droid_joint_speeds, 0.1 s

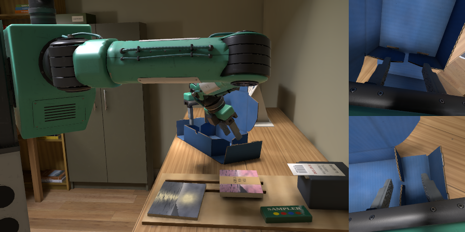R joints 93 48 -108 120 -130 68 -94, 595 -206 82, 54 -1 -84, -5 -100 -2, 55. L joints 91 20 -101 87 90 -78 -29, 626 42 77, 4 -1 -100, -99 10 -4, 61. Torso joints 640. Base. Camera -117 -1064 392, 48 85 -21, 87 -50 -3

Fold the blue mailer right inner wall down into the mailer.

[0.20, 0.20, 0.17, -0.46, 1.55, 0.14, -0.98, 0.46, -0.02, 0.02, 0.02, 0.02, 0.04, -0.01, -0.02, 0.50, 0.000, 0.000, 0.000, 0.00]
